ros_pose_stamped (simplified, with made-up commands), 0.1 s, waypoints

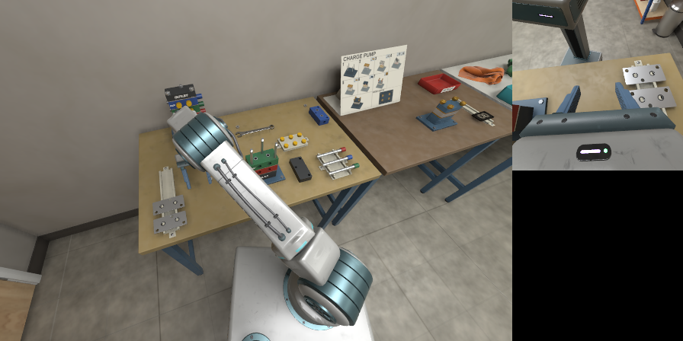R 392 377 111, -68 -23 -70, -33 95 0, 66. Base. Camera -3 153 734, 59 2 -80, 3 -100 0
pose: {position: {x: 0.3919, y: 0.3769, z: 0.1108}, orientation: {x: 0.153, y: -0.909, z: 0.063, w: 0.382}}
gripper: {position: 0.0659}
base: {forward: 0.0000, left: 0.0000, turn_left: 0.000}

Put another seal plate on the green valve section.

pose: {position: {x: 0.3866, y: 0.3977, z: 0.1069}, orientation: {x: 0.015, y: -0.922, z: 0.005, w: 0.387}}
